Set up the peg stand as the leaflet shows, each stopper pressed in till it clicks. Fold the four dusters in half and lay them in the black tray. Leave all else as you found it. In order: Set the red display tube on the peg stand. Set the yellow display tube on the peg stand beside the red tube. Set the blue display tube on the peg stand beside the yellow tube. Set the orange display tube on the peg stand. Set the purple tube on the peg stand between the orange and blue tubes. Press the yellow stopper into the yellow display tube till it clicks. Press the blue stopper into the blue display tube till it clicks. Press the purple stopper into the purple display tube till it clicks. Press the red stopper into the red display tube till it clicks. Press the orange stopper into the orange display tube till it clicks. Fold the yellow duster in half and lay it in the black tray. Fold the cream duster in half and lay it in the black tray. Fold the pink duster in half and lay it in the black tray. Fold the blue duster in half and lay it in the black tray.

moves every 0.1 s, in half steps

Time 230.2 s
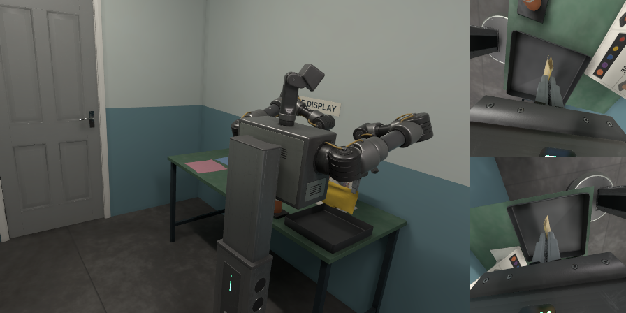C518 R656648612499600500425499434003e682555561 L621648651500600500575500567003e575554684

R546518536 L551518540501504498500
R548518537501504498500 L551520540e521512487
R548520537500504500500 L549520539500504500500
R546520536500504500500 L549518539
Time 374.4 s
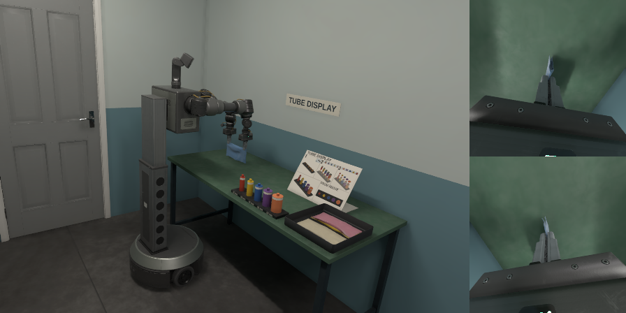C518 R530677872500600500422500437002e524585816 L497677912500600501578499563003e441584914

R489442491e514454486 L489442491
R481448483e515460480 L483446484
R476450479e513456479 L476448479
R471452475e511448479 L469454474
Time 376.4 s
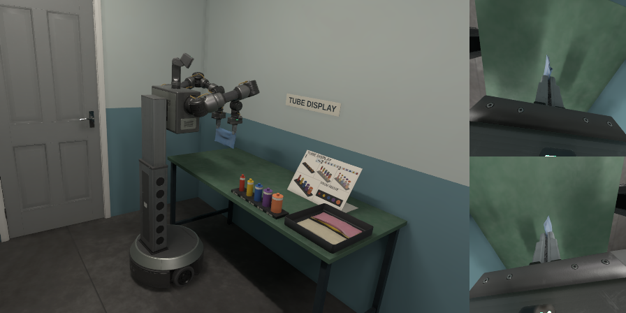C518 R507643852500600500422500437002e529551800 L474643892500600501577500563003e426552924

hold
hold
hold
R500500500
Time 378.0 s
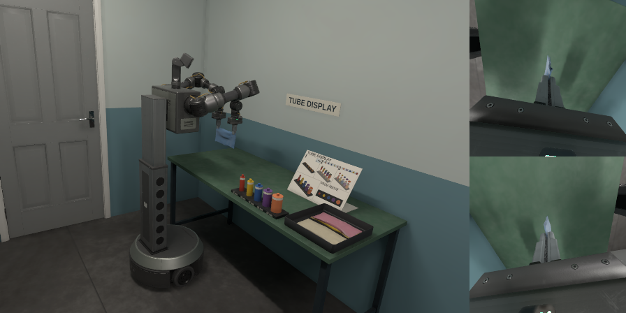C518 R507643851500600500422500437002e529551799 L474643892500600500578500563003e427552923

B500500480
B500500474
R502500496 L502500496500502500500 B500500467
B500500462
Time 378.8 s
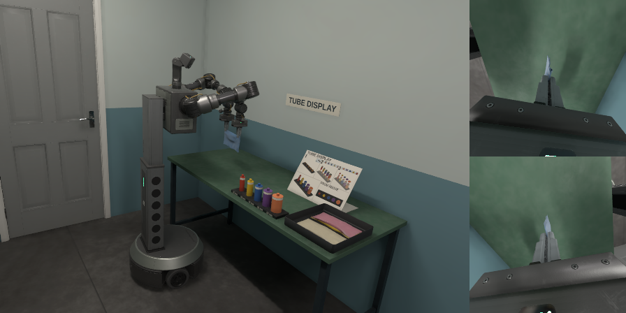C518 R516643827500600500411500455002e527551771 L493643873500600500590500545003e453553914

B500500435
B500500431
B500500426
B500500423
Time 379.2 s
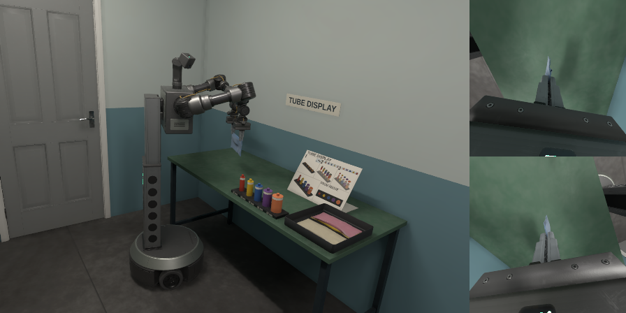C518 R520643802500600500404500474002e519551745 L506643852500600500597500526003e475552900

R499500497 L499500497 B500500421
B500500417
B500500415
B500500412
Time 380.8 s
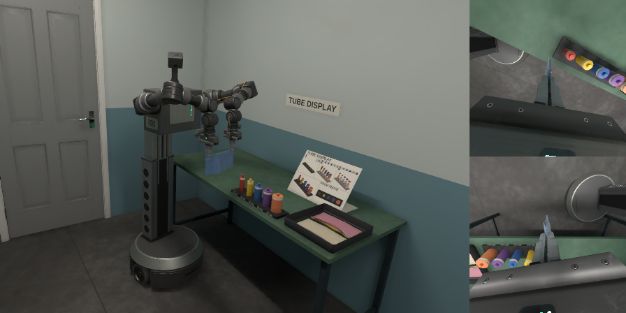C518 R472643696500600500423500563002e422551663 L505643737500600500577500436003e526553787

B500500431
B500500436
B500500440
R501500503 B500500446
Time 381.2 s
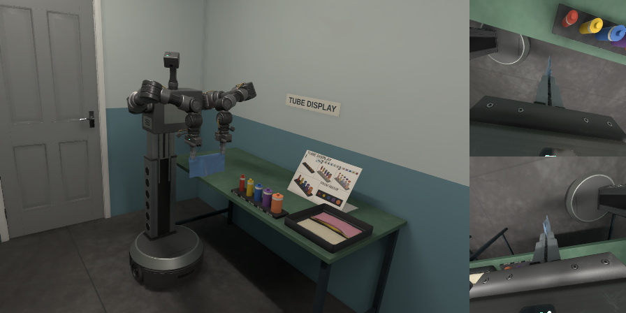C518 R449643682500600500438500578002e396551660 L490643715500600500562500421003e522553762

L501500503 B500500451
B500500457
L504500502 B500500462
B500500469
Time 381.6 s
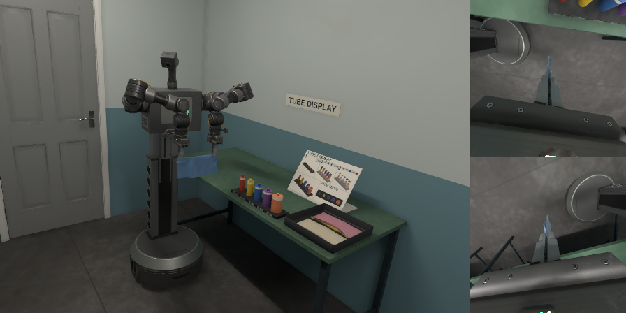C518 R434643676500600500448500586002e379551661 L478643703500600500551500414003e516553746

R502498501 B500500475
L501500503 B500500482
L503500503 B500500489
R502500501
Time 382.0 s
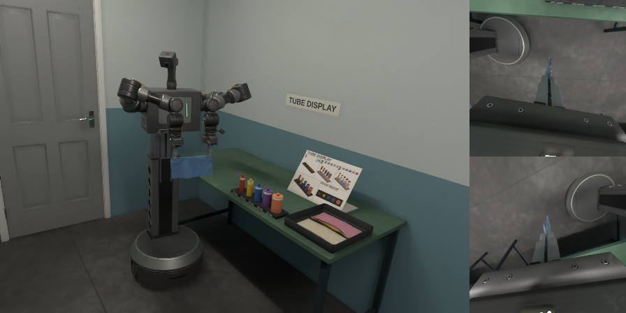C518 R427643674500600500453500589002e372551663 L473643698500600500546500411003e514553739

hold
hold
hold
hold
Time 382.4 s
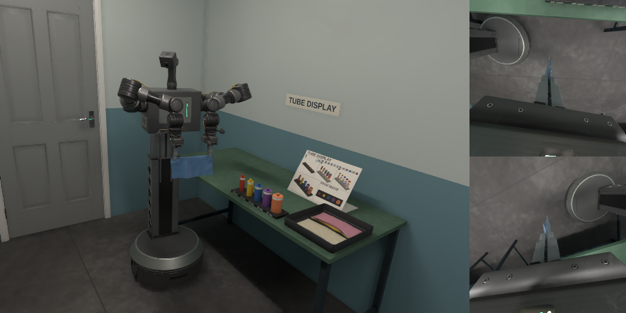C518 R427643674500600500454500589002e372551663 L473643699500600500546500411003e514553739

hold
hold
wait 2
B502500500
B505500500
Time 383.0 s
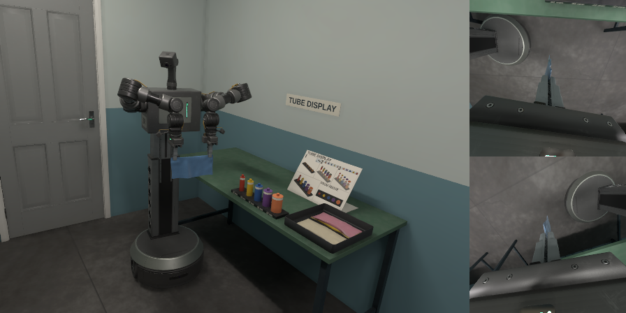C518 R427643674500600500453500589002e372551662 L474643699500600500546500411003e514553739

B510500500
B514500500
B519500500
B523500500
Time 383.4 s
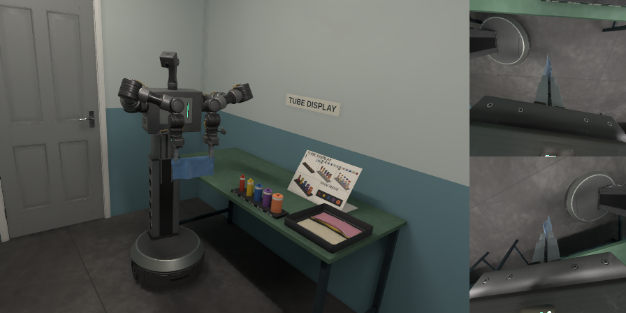C518 R430643669500600500453500589002e374551658 L476643694500600500546500411003e516553734

B527500500
B530500500
B535500500
B538500501
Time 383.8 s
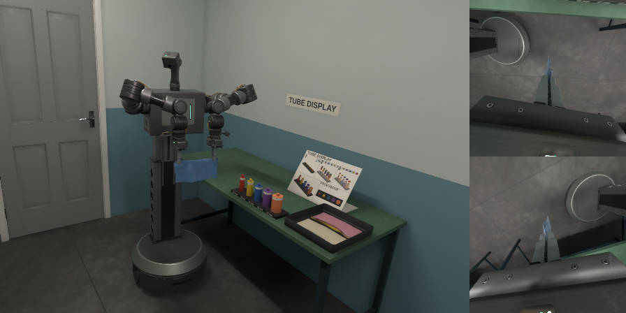C518 R436643659500600500453500589002e380551647 L482643683500600500546500411003e522553724

B543500501
B546500501
B549500500
B553500500
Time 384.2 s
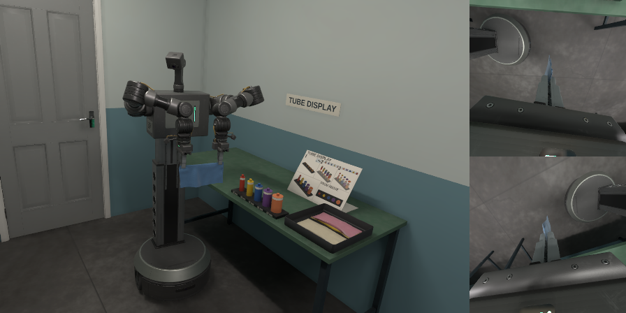C518 R445643642500600500453500588002e390551631 L491643667500600500546500411003e532553708

B556500501
B559500501
B562500501
B564500501
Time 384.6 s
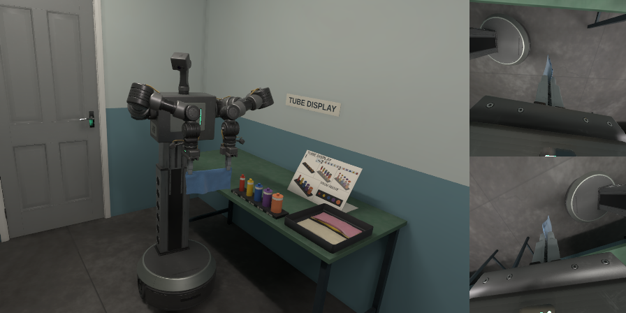C518 R457643621500600500453500588002e402551609 L503643646500600500546500411003e543553687

B566500501
B568500501
B571500500
B573500501
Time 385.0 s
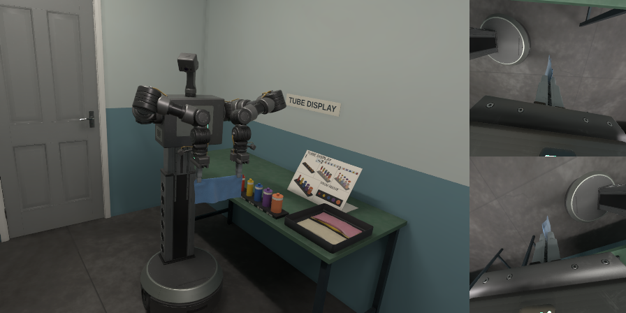C518 R471643597500600500453500588002e416551585 L517643622500600500547500412003e557553663

B574500501
B574500501
B576500501
B576500501
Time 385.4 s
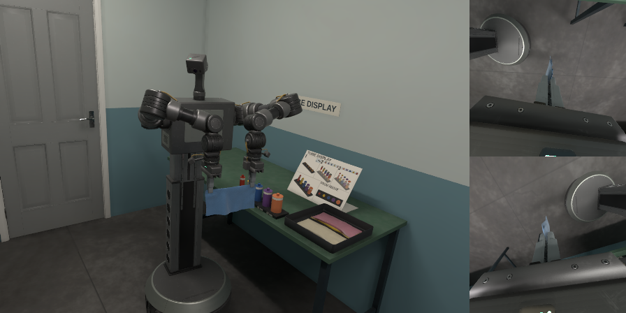C518 R487643570500600500453500588002e431551558 L533643595500600500547500412003e573553636

B576500501
B577500500
B577500501
B576500501
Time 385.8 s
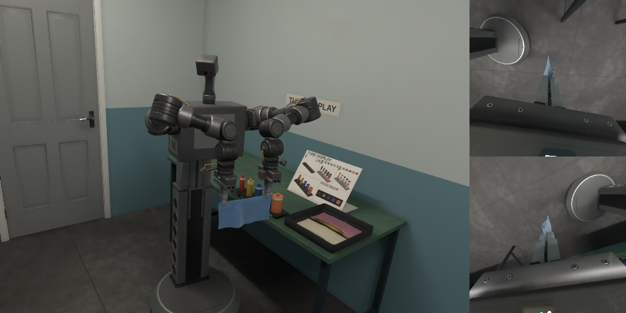C518 R503643542500600500453500588002e447551530 L548643567500600500547500412003e588553608

B575500501
B575500501
B574500501
B573500501
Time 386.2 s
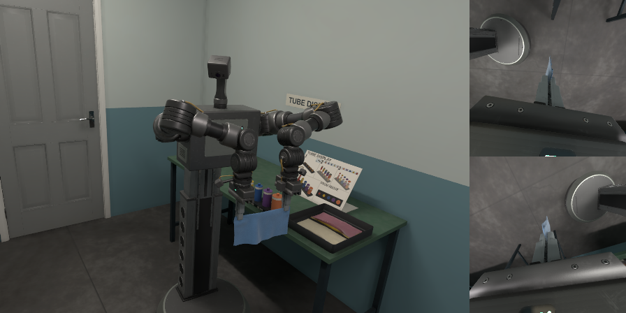C518 R518643515500600500452500588002e463551503 L564643541500600500547500412003e604553582

B571500501
B568500501
B567500500
B565500500
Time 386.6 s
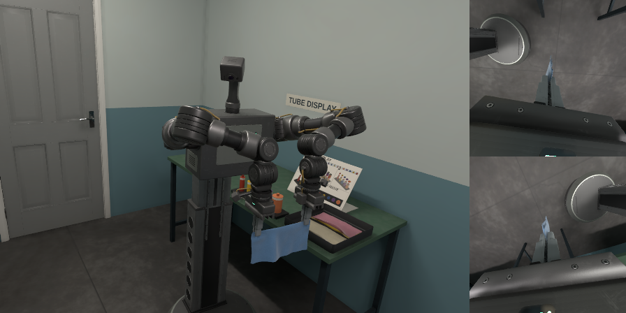C518 R533643490500600500452500588002e477551478 L579643516500600500547500412003e618553557

B563500501
B559500501
B557500501
B554500501
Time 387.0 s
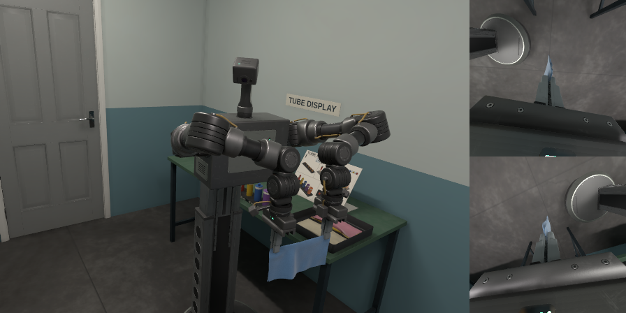C518 R546644468500600500452500588002e490551456 L592643494500600500548500412003e631553536

B551500501
B547500500
B544500500
B541500500
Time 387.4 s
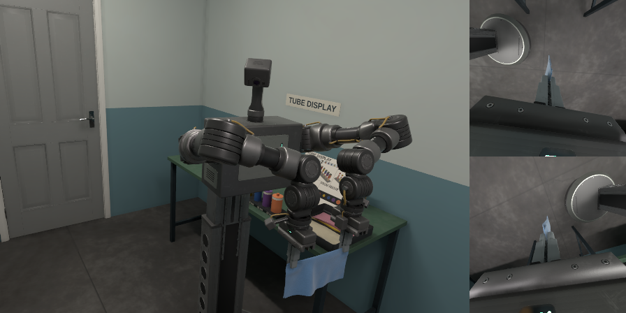C518 R556643451500600500452500588002e500551439 L602643477500600500548500412003e641553518

B537500500
B532500500
B528500501
B525500501
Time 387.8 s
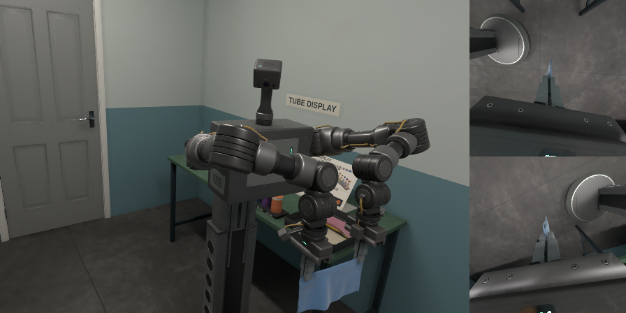C518 R563644439500600500452500588002e508551427 L609643465500600500548500412003e648553506

B520500500
B516500500
B511500500
B508500500
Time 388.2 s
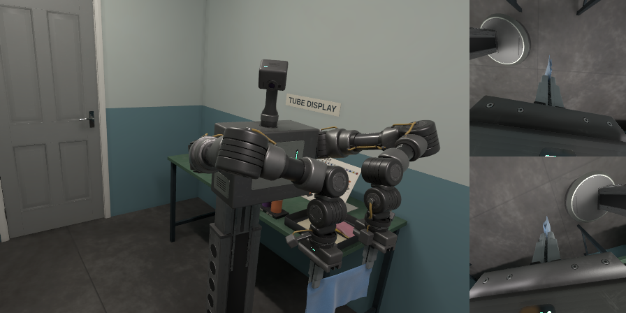C518 R567644433500600500452500588002e511551421 L612643459500600500548500412003e652553500

hold
hold
hold
hold
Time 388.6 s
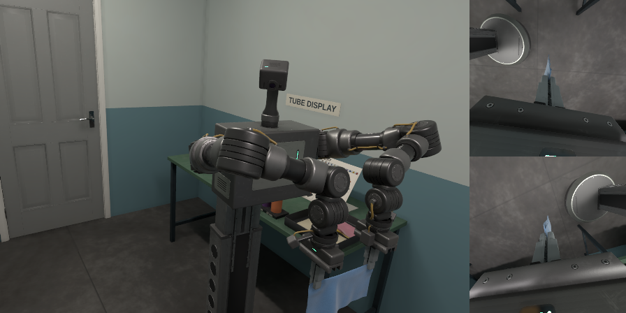C518 R567643433500600500452500588002e512551420 L613643458500600500548500412003e652553500

hold
hold
hold
hold
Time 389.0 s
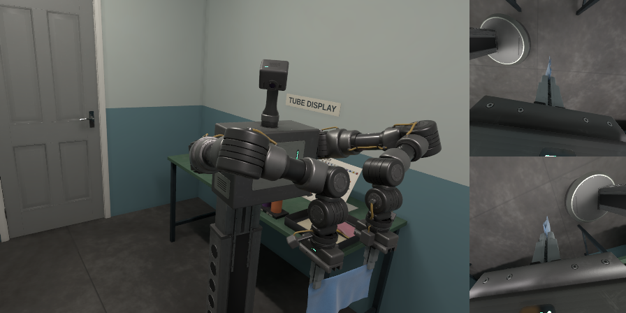C518 R567643433500600500452500588002e512551420 L613643458500600500548500412003e652553500

hold
hold
hold
B500500503
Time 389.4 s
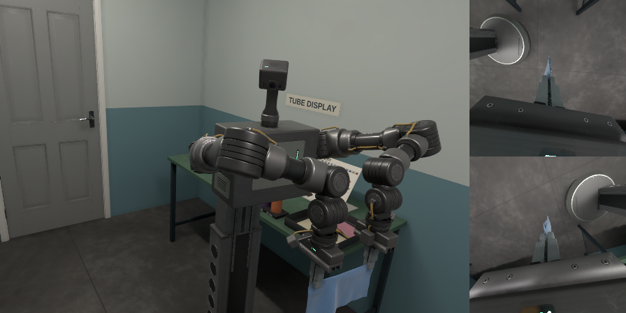C518 R567643433500600500452500588002e512551420 L613643458500600500548500412003e652553500

B500500508
B500500515
B500500521
B500500528
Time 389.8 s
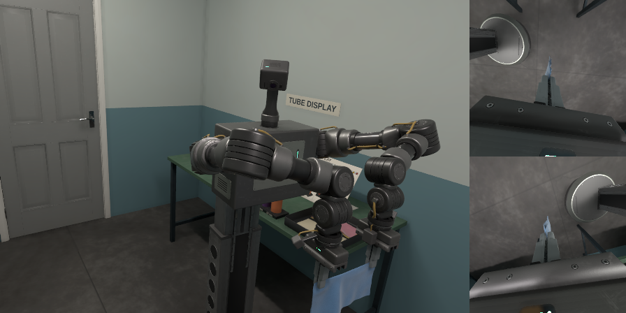C518 R570643434500600500449500586002e516551419 L615643460500600500550500414003e654553504

R504500502 B500500534
B500500541
L501500503 B500500547
B500500553
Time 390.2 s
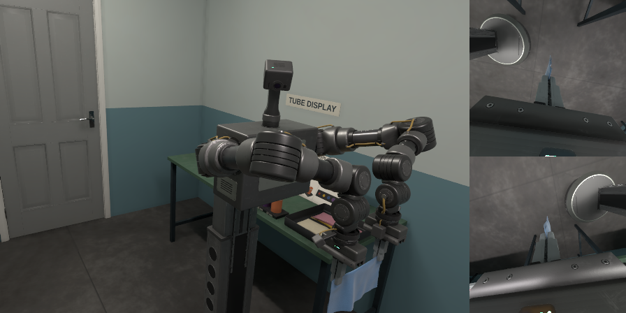C518 R585643439500600500439500579002e532551419 L626643471500600500560500420003e659553518

R501498503 B500500557
B500500562
B500500568
L501500503 B500500571
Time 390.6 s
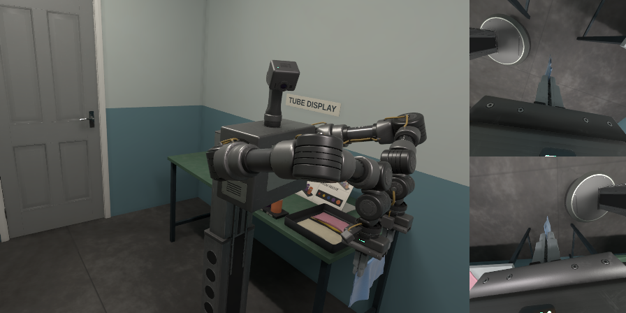C518 R602643449500600500428500569002e556551421 L637643487500600500572500430003e663553541

B500500576
R501500503500498500500 B500500578
B500500583
L499498502 B500500585
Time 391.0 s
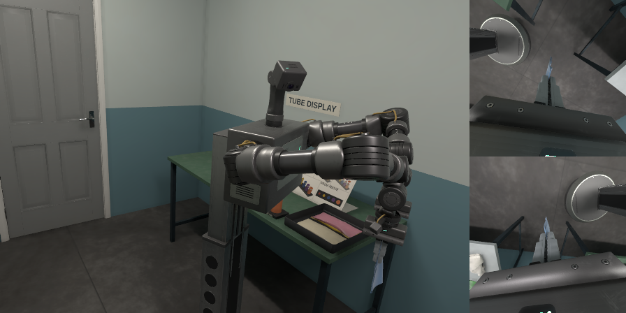C518 R626643470500600500413500549002e585551430 L651643515500600500587500450003e662553571

B500500586
B500500587
B500500589
B500500590
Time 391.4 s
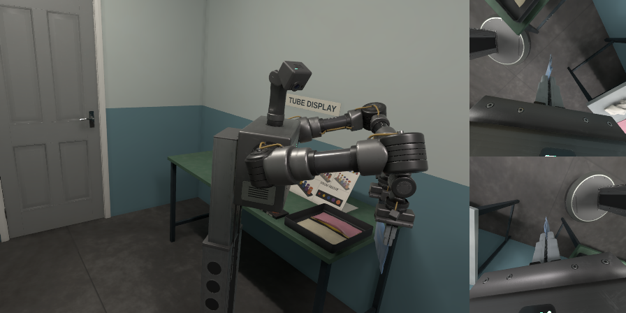C518 R644643496500600500403500525002e614551447 L657643546500600500596500474003e654553604

B500500589
B500500589
B500500588
B500500587
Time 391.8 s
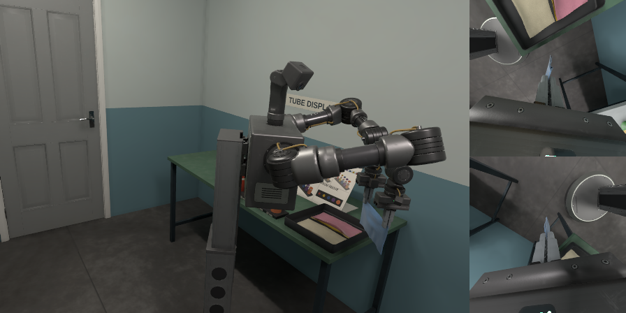C518 R655643526500600500400500500002e639551472 L654643578500600500600500499003e637553633

B500500585
B500500582
B500500579
B500500575
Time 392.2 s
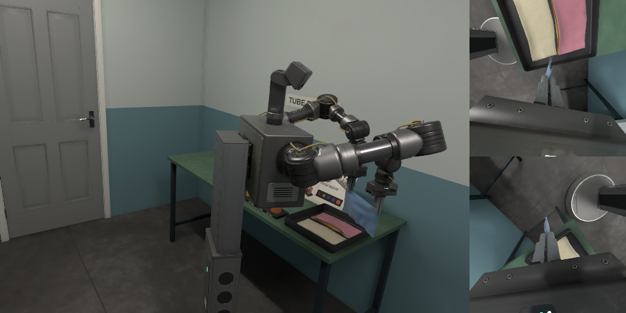C518 R657643556500600500403500476002e655551500 L645643607500600500597500523003e615553656

B500500571
B500500567
B500500562
B500500557
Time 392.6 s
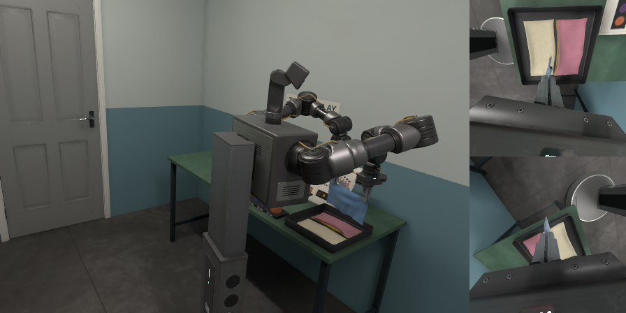C518 R654643581500600500409500458002e663551525 L632643628500600500591500541003e594553670

B500500551
L501500498 B500500546
R502500496 B500500541
L501500498 B500500534
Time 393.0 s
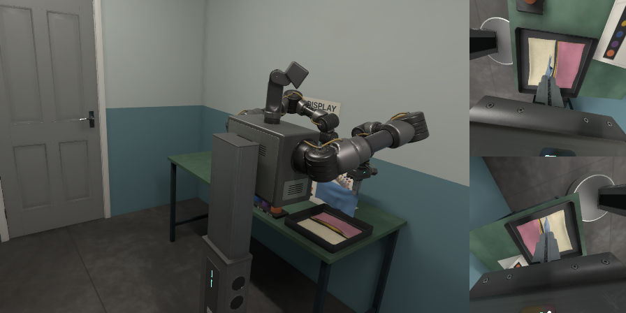C518 R650643597500600500416500446002e666551543 L621643641500600500585500553003e577553678

B500500528
B500500521
B500500514
R502498496 L502498496 B500500507
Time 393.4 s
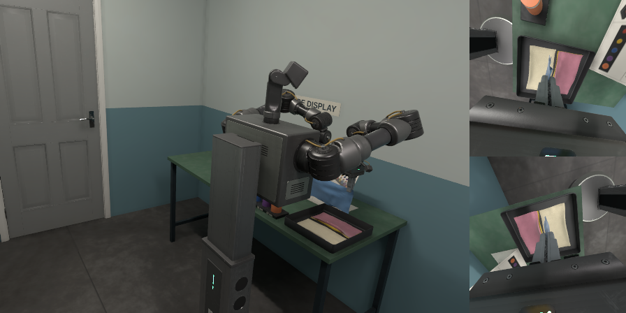C518 R647643605500600500420500440002e666551551 L615643647500600500581500559003e569553680

hold
hold
L500500500
hold
